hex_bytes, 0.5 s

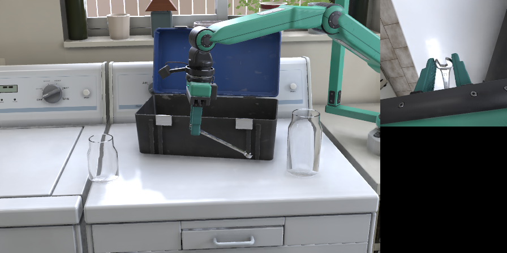R 4 409 1141, -10 99 -4, -10 3 100, 29. Camera 551, -1 33 94, 100 2 0

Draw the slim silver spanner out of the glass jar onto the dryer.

8787F2C427E67817FFFE9
